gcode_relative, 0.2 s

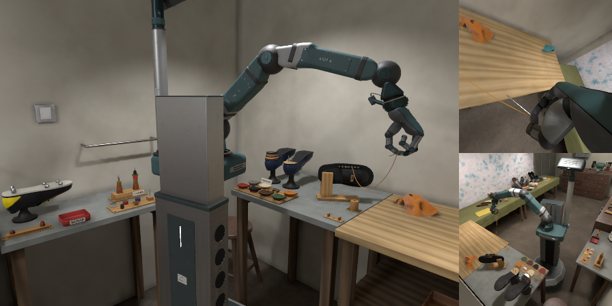R 91 -635 323, -22 23 -95, 32 -90 -29, 0, tips 18 39 106, 19 51 108, 7 45 63. Base. Camera -869 -701 495, 81 55 -19, 56 -83 0

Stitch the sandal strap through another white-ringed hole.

G91 G1 X38.4 Y18.1 Z-17.9 A-0.8 B-2.0 C-1.8 S0.3
